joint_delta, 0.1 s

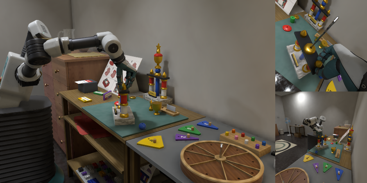R joints 22 119 76 137 -69 -30, 496 -573 923, -8 3 -100, 96 29 -7, 22, tips 15 27 125, 24 66 126, 6 63 125, -10 43 56, -22 42 51. Torso joints 77. Base. Camera 4 -1609 1210, 46 85 -27, 88 -48 0

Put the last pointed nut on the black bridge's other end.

R440568513487501483511t500496500i499506500m500508500r500497505l500499503 B500500500
